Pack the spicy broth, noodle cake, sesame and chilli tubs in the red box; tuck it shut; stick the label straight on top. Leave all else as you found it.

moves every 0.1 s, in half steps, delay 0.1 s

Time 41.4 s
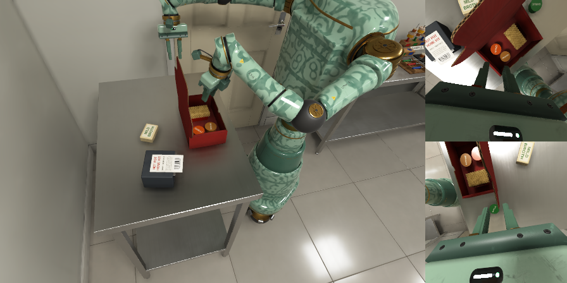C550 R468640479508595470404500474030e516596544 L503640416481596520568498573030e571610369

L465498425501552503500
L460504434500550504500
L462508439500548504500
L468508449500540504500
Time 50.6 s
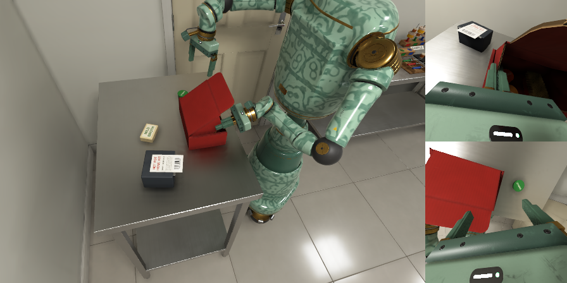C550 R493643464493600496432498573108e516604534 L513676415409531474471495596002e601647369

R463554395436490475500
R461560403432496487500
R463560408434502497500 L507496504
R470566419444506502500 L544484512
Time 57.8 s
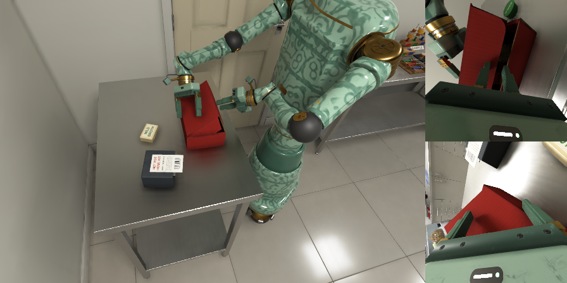C550 R485676429512571430431556545108e531638517 L516675446415550513552585513027e574623371

L499500502500492470500
L499502502499496481500
hold
hold
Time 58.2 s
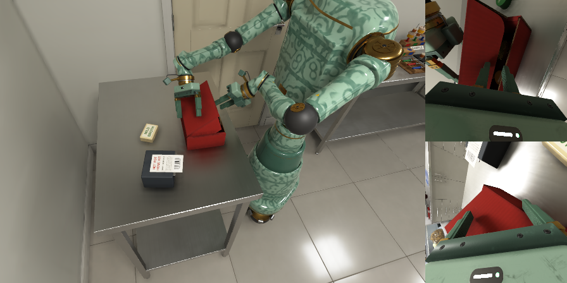C550 R485676429512571430431557545108e531638517 L516675446426567507567572518027e570617374

hold
R501510498 L501504503501500498500
R499520497 L505508503502500496500
R500524500 L509510505502502492500
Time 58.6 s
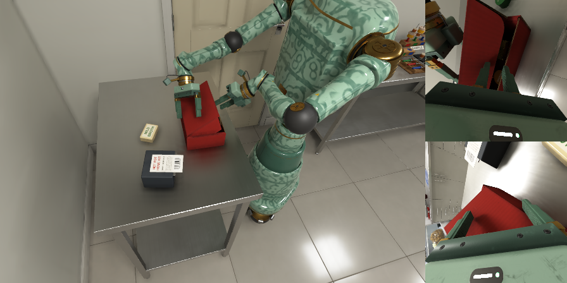C550 R485677429512571430431557545108e531638517 L516675446427568507568571518027e570617374

R500524500 L510510503504502488500
R502522501 L508510502504500488500
R502522501 L505506503503500490500
R502522501 L505504503502500492500
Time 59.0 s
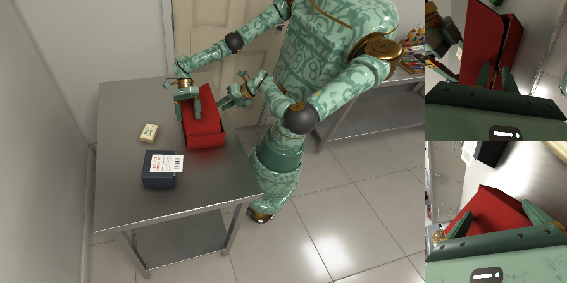C550 R485680429513570429432558545108e532639515 L518677447432573509573566519027e570617374

R502522501 L506500501501500494500
R502522501 L512496504
R504522502 L522490500499502502504
R504522502 L538480470498502508500
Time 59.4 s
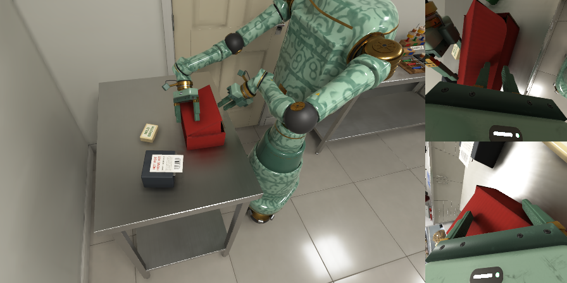C550 R484683428513569429433559545108e532639514 L521678447435575509575563520027e570617374

R502520501 L547468432494500515500
R500514500 L543458396491500529500e572484414
R500502500 L530454374488500539500e595478405
R495466502 L500462362488500541500e603466407
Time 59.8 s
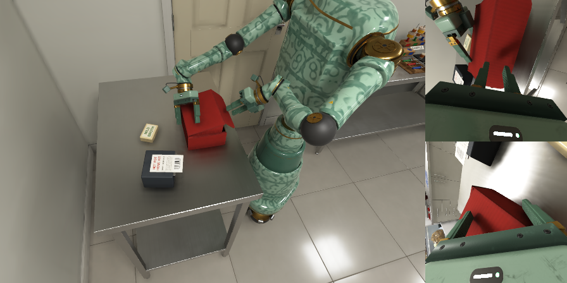C550 R485686428513570429432558545108e532639513 L529671431424565506565574516031e579615362

R493428501503498504500 L468476363489498535500e593460427
R500408509510494507500 L440488365490498528500e575460447
R513414518519486510500 L425496372491500525500e553472467
R525444529533474515500 L413504382491500525500e528492485
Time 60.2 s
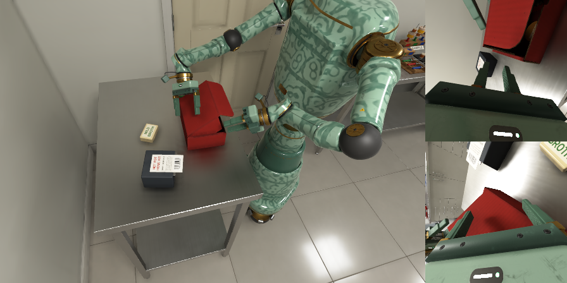C550 R485669430513575435427551546108e528634517 L519666400410543502543590510031e600607345

R534474538543466521460 L402508390491500529500e504512502
R543492543549462523460 L399514404489500533500e485532515
R553500546552460525460 L402514417489498535500e471544525
R571506546552460525460 L420514438491498529500
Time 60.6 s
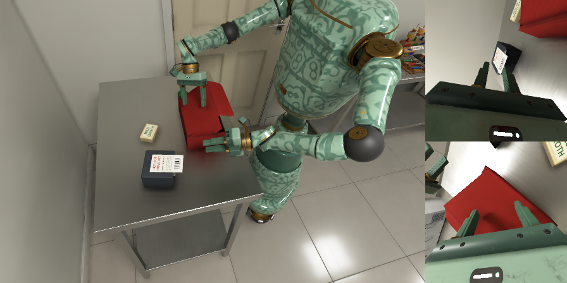C550 R492666437512592462412528539068e525628517 L500669381403525500525597504031e600609346

R584510546549462523460 L444510457493500521500
R582512541540468519460 L471504478496500512500
R566512533533476515472
R540506519519486508500
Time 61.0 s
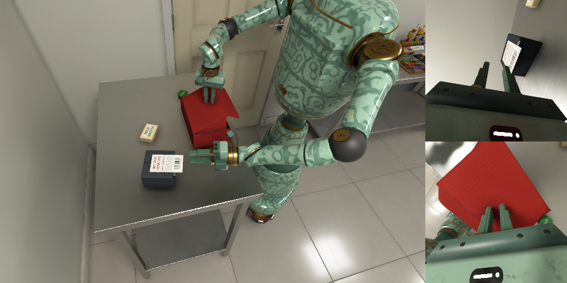C550 R508668446500600497402501520000e522623518 L490670373401512499512599499031e595616350

R515502506508494502500
L499500502
hold
hold
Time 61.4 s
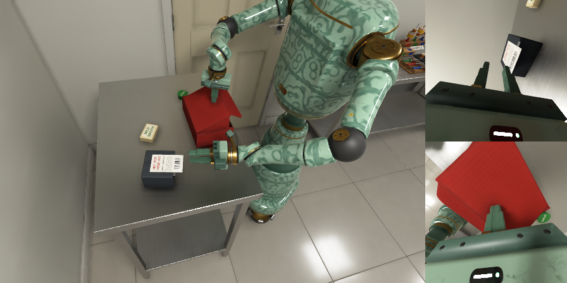C550 R510668447500600500401499517000e522623517 L490670373401512499512599500031e595617350

hold
L536500512501500503510
L572502527499502506500
R502500501 L596506541496504512500e550514481
L600508555494506515500e544522489
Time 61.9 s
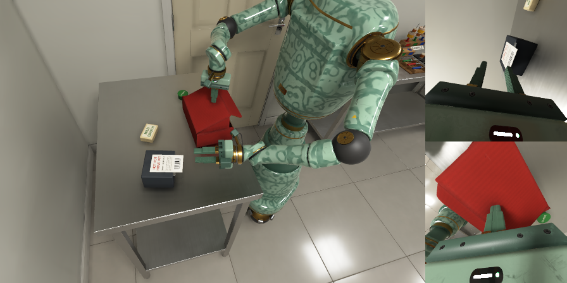C550 R510668447500600500401500517000e522623517 L497671375401511499511599499041e600618348

L601514566494506515500e540532496
L598514572496506516500e536540505
L594514579495506518500e527544512
L590516581495506518500e522550518
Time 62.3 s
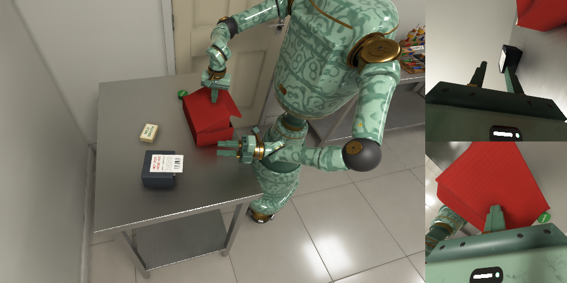C550 R510668447500600500401500517000e522623517 L517673388400501503501600496041e608623347

L586518586494506515500e516554524
L580518589494506515500e513558532
L574516591495506518500e507560538
L565516591495508518500e504560545
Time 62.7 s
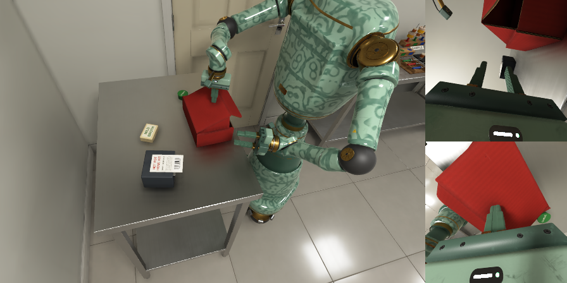C550 R510668447500600500401500517000e522623517 L535677406401490507490599492041e612634352

L552514595494508520500e495560552
L538510599493508521500e488558561
L520508608492510523500e475558573
L501506614491510527500e465554583
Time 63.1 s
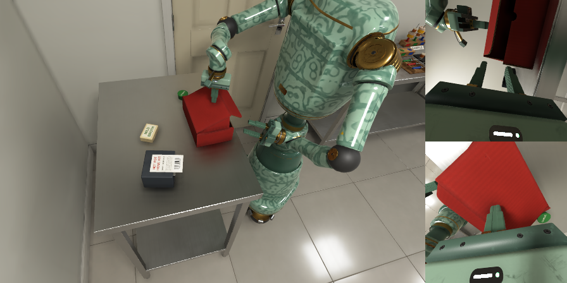C550 R510668447500600500401500517000e522623517 L547680425404477513475596489041e611647363

L483502618490512528500
L474496610491512527500
L466490582492508519500
L464486551494504511500
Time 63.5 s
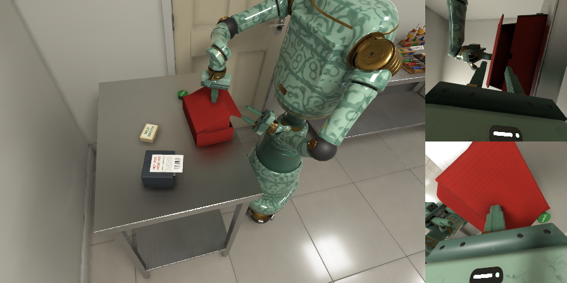C550 R510668447500600500401500517000e522623517 L544680449412459522455588485041e603657381

L476490524
hold
hold
L501498498
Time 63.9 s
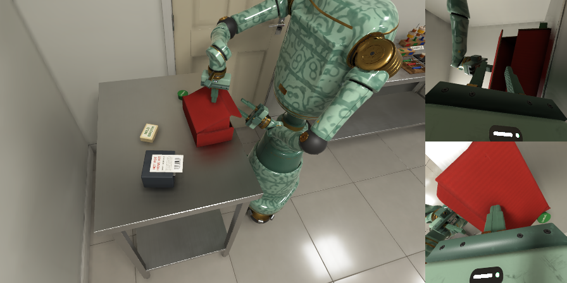C550 R510668447500600500401500517000e522623517 L539678456414455525451586484041e599658387

hold
L496498498
L481486497
L467474494e475482491
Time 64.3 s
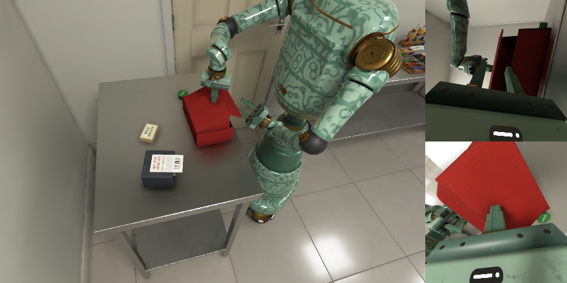C550 R510668447500600500401500517000e522623517 L539678456414456525451586484041e599657387

L463474492e473480491
L470478493e480484492
L480486494
hold
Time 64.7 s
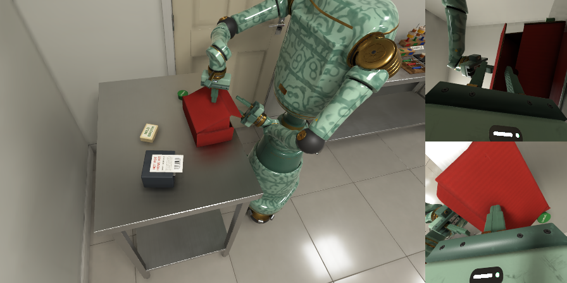C550 R510668447500600500401500517000e522623517 L532673455414456525451586484041e595654385

L498498499
L500498500500500500460
hold
hold
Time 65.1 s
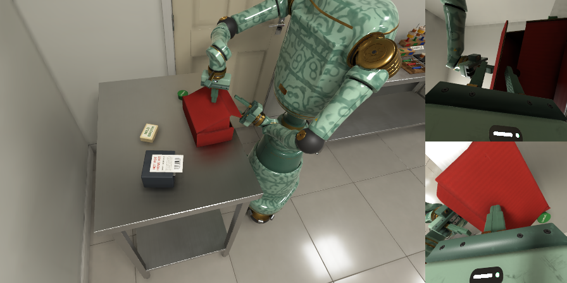C550 R510668447500600500401500517000e522623517 L531673454414456525451586484039e594653384

hold
hold
hold
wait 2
L504498502
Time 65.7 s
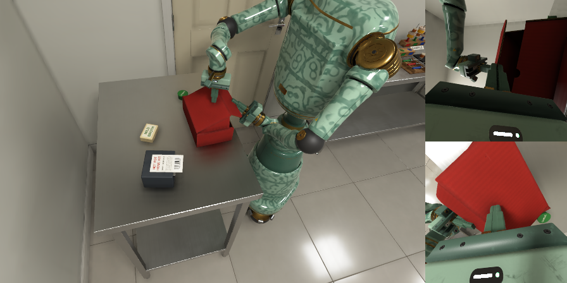C550 R510668447500600500401500517000e522623517 L531673454414456525452586484002e594653384

hold
hold
hold
R495460497
R483422493496502498540
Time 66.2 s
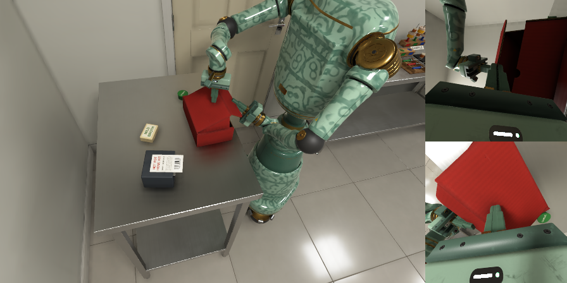C550 R510668447500600500401500517000e522623517 L531673454414456525452586484002e594653384

R458416478484510492540
R437442460469522481540 L500498500
R429480449455532474540 L498496499
R435510448445538471540e520556501 L498492499503500499500
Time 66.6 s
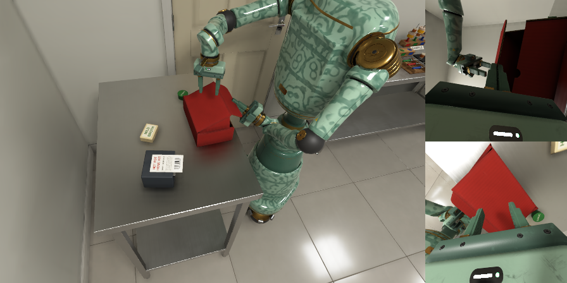C550 R502654442506599489403508524058e520615515 L531673454414456525451586484002e594653384

R449526455443540470528 L496486498502500496500
R460530463443540470500 L494482499502500496500
R469538473448536475500 L492480498504500497500
R476550481457530479500 L492478498504500497500
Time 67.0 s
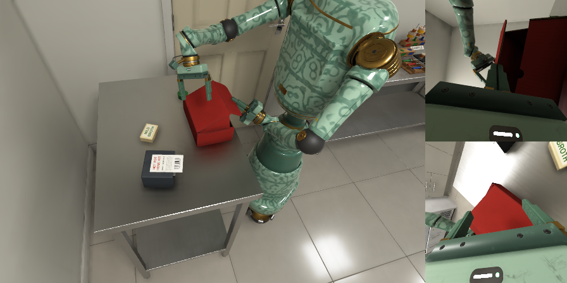C550 R492657433518584449418541540108e524626517 L530670454413458525453587484002e593652383

R492560494474520489500 L492478498502500496500
R511560501 L493482496502500496500
R520552506 L495486497
R517540507 L496488498503500499500
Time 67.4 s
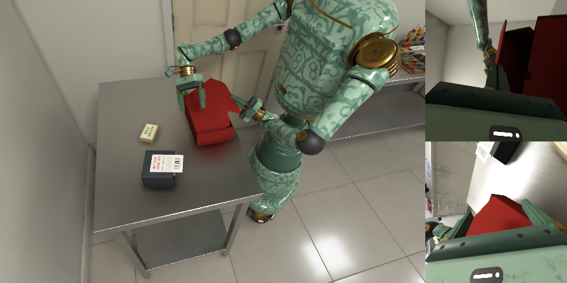C550 R490669431517571432429557541108e530637520 L528666453411461525456589485002e592650380

R513532505498500499500
R510526503
R506514501500500500500
R504504502
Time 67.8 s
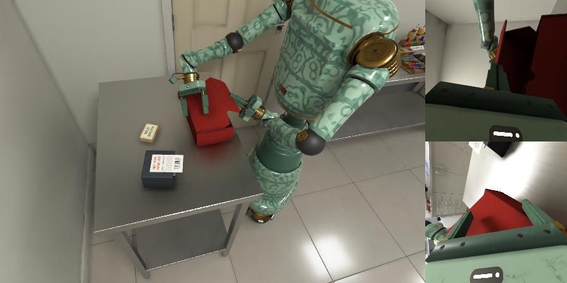C550 R492676431517570431429557541108e533642522 L528665453411461524457589486002e592649379

hold
hold
L500502500506500489508
L498506499510500476500
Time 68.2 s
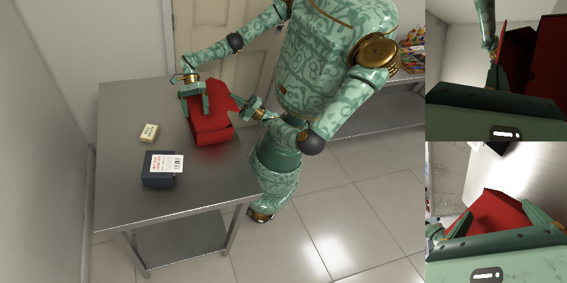C550 R493676432517571431429557541108e533642522 L528665453411461524457589486002e592649379

L496512498511500465500e501490485
L495516497512500461508e499488484
L492520498513500457508e501490485
L488524496513500457508e501490485
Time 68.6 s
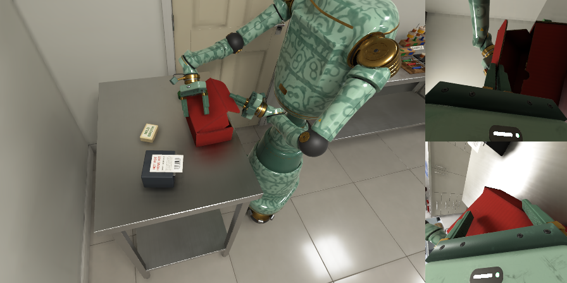C550 R493676432517571431428557541108e533642522 L527667453405478522476597492006e592647377

L486526497514498456508e499488486
L484524496514496456513
L484522496514494456500
L490514497513492457500
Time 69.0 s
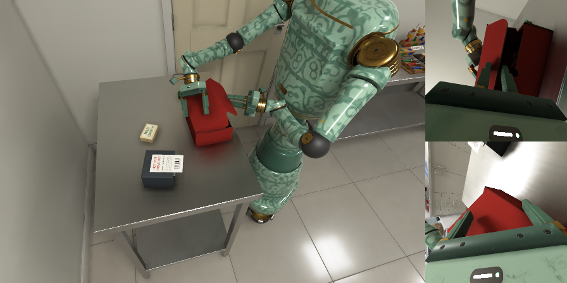C550 R493676432516571431428556541108e533642522 L525671452402505519505600501024e592646374

L495510497511488458500
L496508498510488460503e491500509
L496506500507488461500e485500512
L494502499507486461500
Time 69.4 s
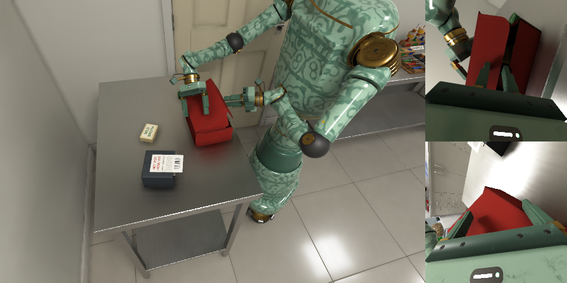C550 R493676432516571431428556541108e533642522 L524674452406532514534594511028e592646375

L494502499505486460500
L496502500503488461500
L496502500501488464500
L494500499501490471500e481498524
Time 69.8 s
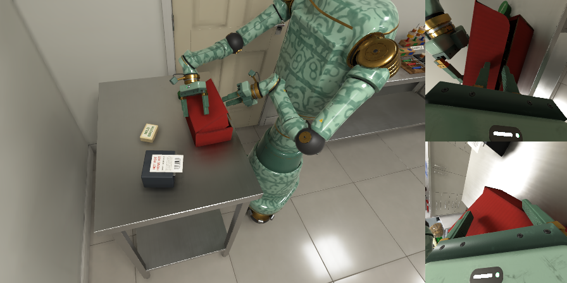C550 R493676432516571431428556541108e533642522 L523674452418557507557580518027e589647379

L494500499499494484500
hold
L498502499
hold
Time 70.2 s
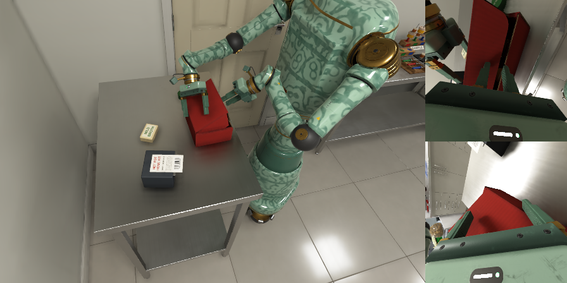C550 R493676432516571431428556541108e533642522 L523674452426568503567571522027e587647382

L496502498500500500500
L488500498501500498500
L480498496502500496500
R501504498 L482498495
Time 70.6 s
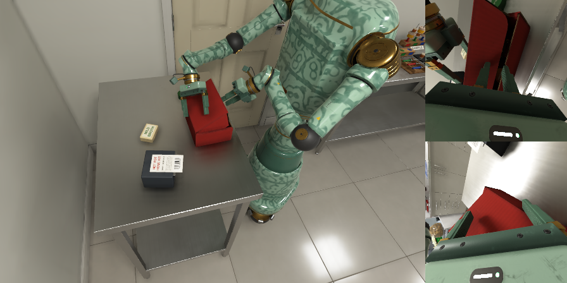C550 R493676432516571431428556541108e533642522 L522674452427568504567570522027e586647382

R499508497 L490500497
R501514498 L498504499497500501500
R500516500 L502508501
R502520501 L504512500500500496500
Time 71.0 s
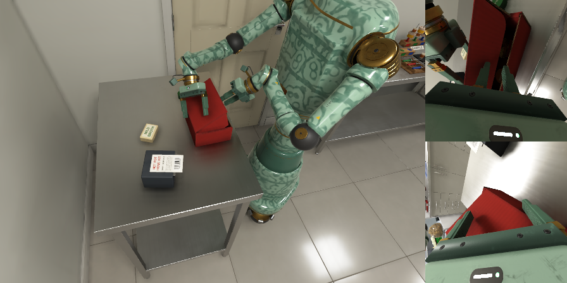C550 R492678431516571431428556541108e533642521 L521674452428569504568570521027e585646382

R502522501 L508514502503500490500
R503522499 L508512502503500490500
R501520498 L508508502502500492500
R503518499 L506504501501500494500
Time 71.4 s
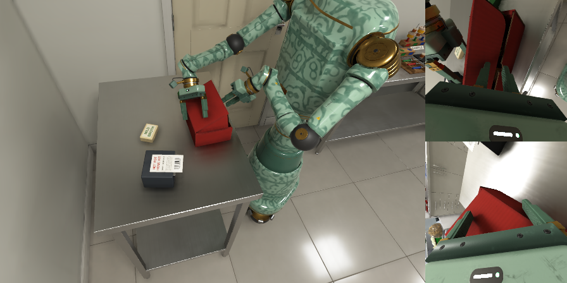C550 R492681431516570431428557541108e534642520 L523677452432573506572565522027e586646382

R502518501 L506502501502498496500
L502502501501498498500
L498500499
hold
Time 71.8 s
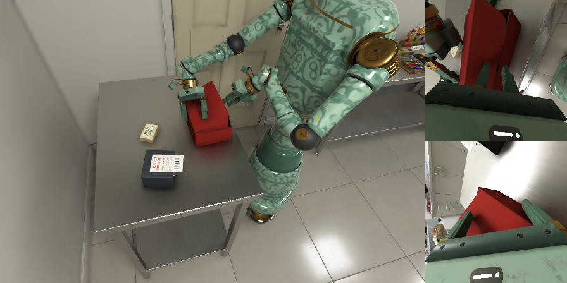C550 R492682431517569430430558541108e534643519 L525677453434575506574563524027e586647382

hold
R505502503 L495500497
R505494503 L491500495
R505492503 L487500495
R502494501 L488498496
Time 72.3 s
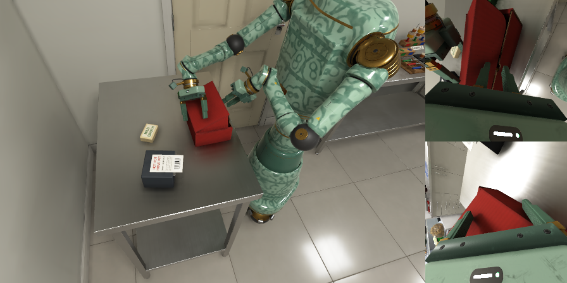C550 R492682431517570431429558541109e534643520 L524677452435575506574563524027e586647382

R500498500 L493498496
R500502500
R500508500 L496500498
R500514500
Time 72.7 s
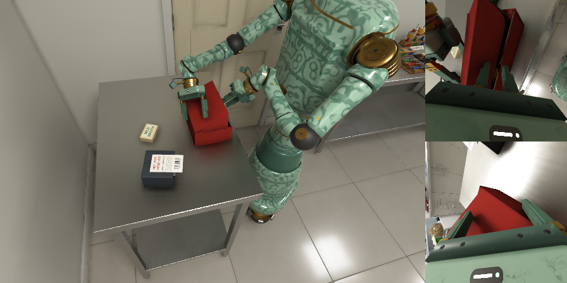C550 R492681431517570431429557541108e534643520 L523677452435575506574563523027e586646382

R500516500 L500500500
R502518501 L503500499
R504520502 L506498501
R504520502 L506496501
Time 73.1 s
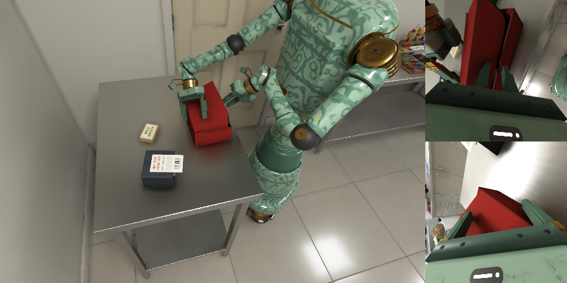C550 R491682431517569430430559541109e534643519 L524678452435576506575562524026e586647382

L504496502
hold
hold
L498498499
L500498500
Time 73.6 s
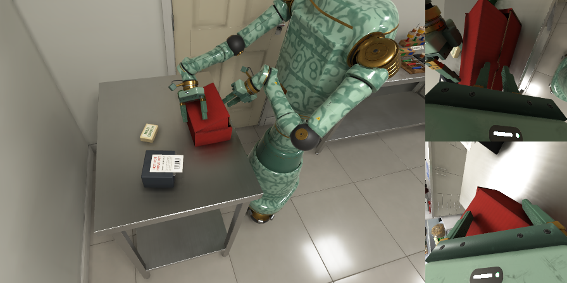C550 R492683431517569430430559540109e535643519 L525677453435575506574562524027e586647383

L510494503
L521488500499500502503
R502510501 L531474476499502506500
R502512501 L530458443495502513500e528482442
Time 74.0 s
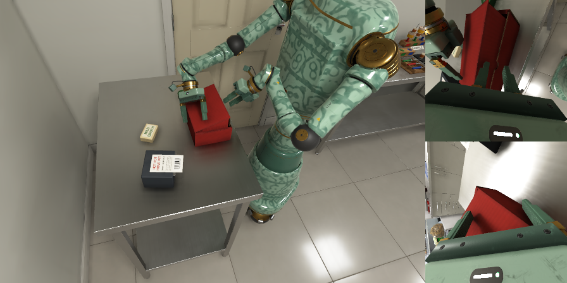C550 R492684431517569430430558541108e535643519 L527676453434575506574563523030e587648383

R500516500 L514434413491500525500e531464419
R500516500 L491422393487500534500
R499516502 L467436383487502534500
R499516502 L448460375488502532500
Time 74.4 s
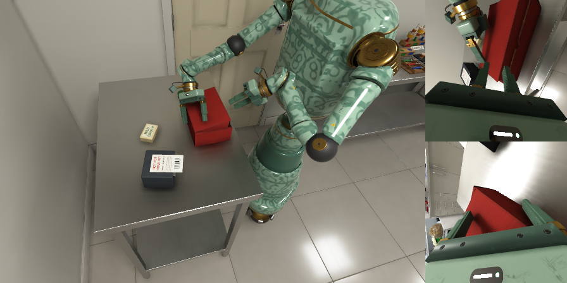C550 R492686431517570431429558541108e535643518 L529662434421562502561577518030e594641368

R499516502 L435488375491502529500
R500516500 L427508380491502525500e550446443
L421518384491502525500e537462463
R500512500 L420522386491502525500e527480478
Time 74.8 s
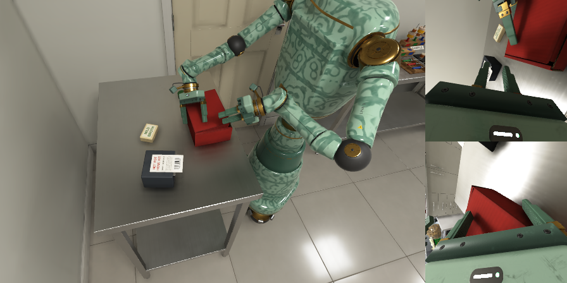C550 R492687431516571432429556542108e535643518 L515660408411545500545589512030e605628351

R500506500 L422526391491502527500e517500493
R502498501 L424526399491500529500e506516505
R502492501 L433524413491500529500
R502486501 L442522429491502525500
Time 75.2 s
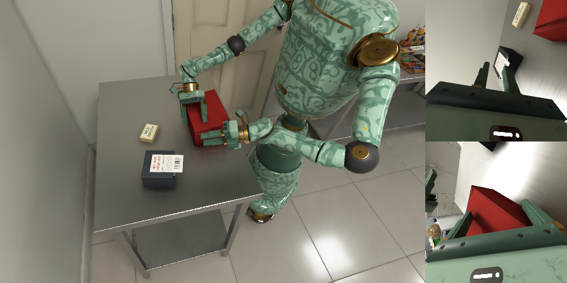C550 R492687431516571432429556542108e535644519 L497666384403524498524597504030e609628349

R502482501 L456518443492500520500
R502486501 L467516455494500515500
R502492501 L482510475497500510500
L492504494
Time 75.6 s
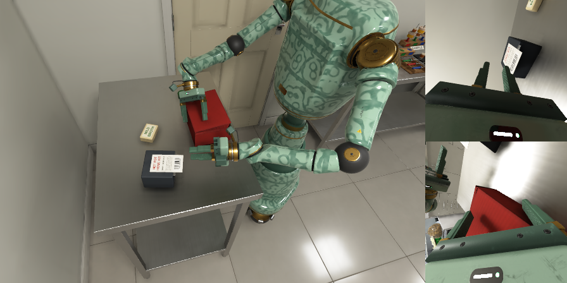C550 R492684431517571431429557541108e535643519 L490669375401513499513599500030e608634353

hold
hold
hold
hold
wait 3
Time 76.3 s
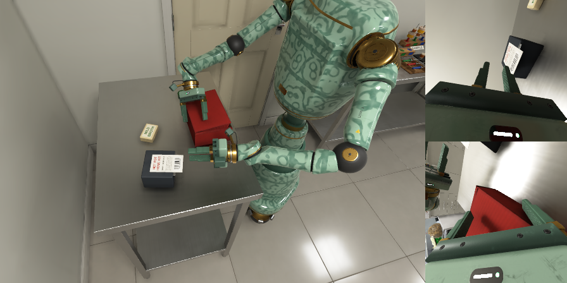C550 R492684431517571431429557541108e535643519 L490669375401512499512599500030e608635354

R495454497 L507530504500498500500
R491412500502498501500 L511558506500496500500
R502408513516488508500 L495564504e485532533
R518434530529476518460 L472550501e465522536
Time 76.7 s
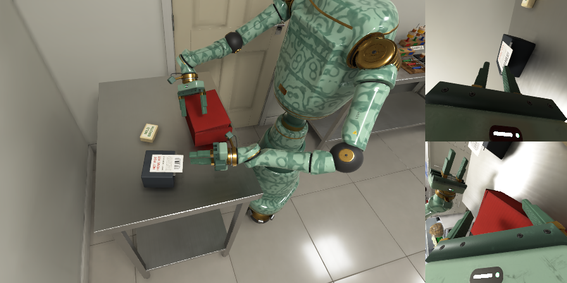C550 R491673431517572432428555541108e532640520 L491677375401512497512599500030e608638356

R529462544543466525460 L454530501
R538486552550460529460 L451514499
R554500556556458532460 L465502497
R568506556556458532460 L485500499500498500470
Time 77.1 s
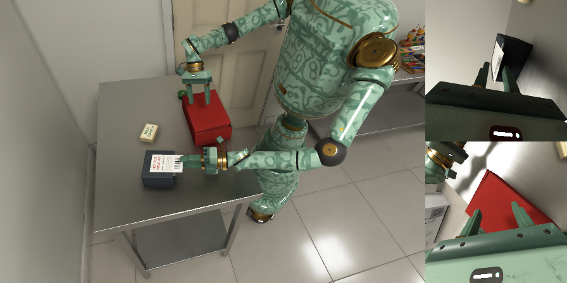C550 R497666440514591462410528534052e526631522 L481682375401512497512599500030e600642364

R579514553552460530463
R579526544546464524500
R559544529529478513500e506512492
R535556514512492504500
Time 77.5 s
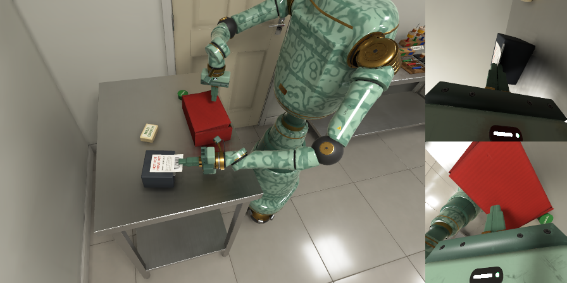C550 R512669450500600497401500514000e523625522 L480682375401512496512599500000e598642365

R517554507
R506542501
R503534499
R502528501
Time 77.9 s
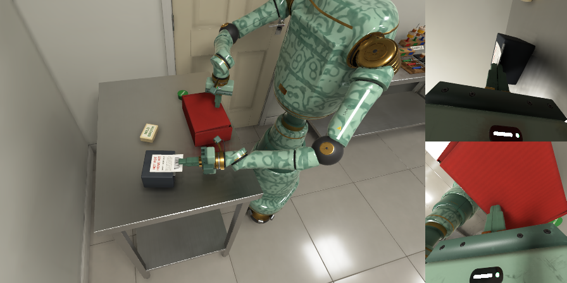C550 R515680451500600500401500513000e526631522 L480682375401512496512599500000e598642365

R502520501
R500512500
hold
hold
